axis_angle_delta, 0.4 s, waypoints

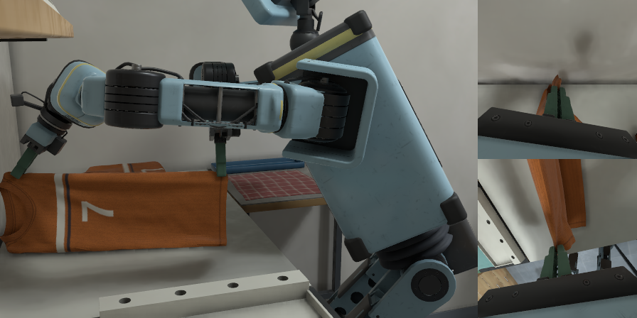R 287 141 962, -9 27 -96, 29 -91 -29, 4. L 704 268 974, 57 22 -79, 30 -95 -5, 3. Base. Camera -9 1208 1251, 23 -95 -23, -97 -23 -1

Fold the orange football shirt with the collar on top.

right position: 0.4 -1.6 -3.3; rotation: 0.92 0.38 0.00 2.5; gripper: 0.6
left position: 0.7 -2.4 -2.3; rotation: 0.89 0.46 0.00 4.0; gripper: 0.5
base: 0.0 0.0 0.0
